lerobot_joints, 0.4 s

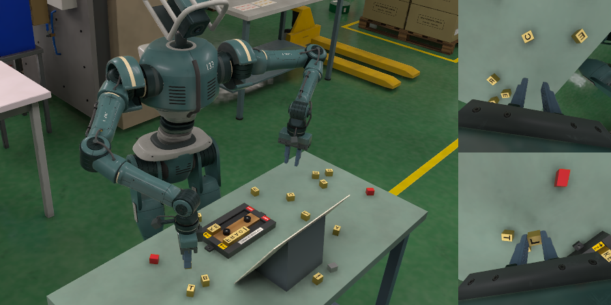R joints 73 38 -89 75 -101 77 -31, 538 -233 65, 0 2 -100, -94 34 0, 25. L joints 82 86 -105 133 73 -73 -6, 289 328 110, 0 -1 -100, -83 -57 1, 28. Torso joints 493. Base. Camera 1587 -788 1163, -72 46 -52, 51 86 6
{"right_j1.pos": 72.6, "right_j2.pos": 37.7, "right_j3.pos": -88.6, "right_j4.pos": 75.2, "right_j5.pos": -100.5, "right_j6.pos": 76.8, "right_j7.pos": -31.5, "right_grip.pos": 23, "left_j1.pos": 81.9, "left_j2.pos": 86.0, "left_j3.pos": -105.2, "left_j4.pos": 133.4, "left_j5.pos": 73.4, "left_j6.pos": -73.2, "left_j7.pos": -5.8, "left_grip.pos": 26, "t1.pos": 493.3, "forward.pos": 0.0, "left.pos": 0.0, "turn_left.pos": 0.0}

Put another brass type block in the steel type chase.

{"right_j1.pos": 71.7, "right_j2.pos": 32.1, "right_j3.pos": -86.9, "right_j4.pos": 80.8, "right_j5.pos": -103.7, "right_j6.pos": 80.2, "right_j7.pos": 16.8, "right_grip.pos": 15, "left_j1.pos": 81.9, "left_j2.pos": 86.0, "left_j3.pos": -105.2, "left_j4.pos": 133.5, "left_j5.pos": 73.4, "left_j6.pos": -73.3, "left_j7.pos": -5.7, "left_grip.pos": 26, "t1.pos": 493.3, "forward.pos": 0.0, "left.pos": 0.1, "turn_left.pos": 0.0}
